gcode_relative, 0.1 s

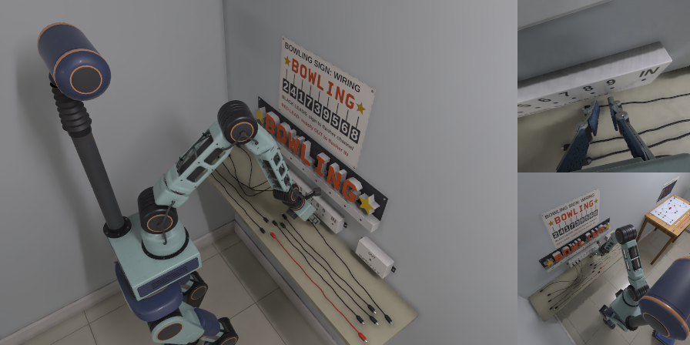R 574 -105 56, 53 1 -85, 1 -100 0, 22. Base. Camera -145 -784 1205, 41 60 -68, 83 -56 1

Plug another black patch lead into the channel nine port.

G91 G1 X4.6 Y-0.4 Z-7.0
